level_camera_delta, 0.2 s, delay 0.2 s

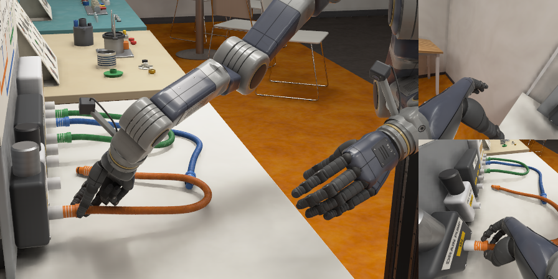R -235 537 1112, -59 78 -21, 2 28 96, 12, tips 6 32 124, 27 58 126, -1 61 124, -10 43 56, -22 42 51. L 146 403 914, -82 56 14, 25 13 96, 96, tips 15 12 123, 21 -106 124, 4 -106 125, -13 -107 122, -28 -104 102. Base. Camera 609, 0 34 94, 100 0 0

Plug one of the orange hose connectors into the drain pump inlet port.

R506501503501501499488t509502499i498507499m506507500r500499503l501498505 L501500500500500500500 B500500500
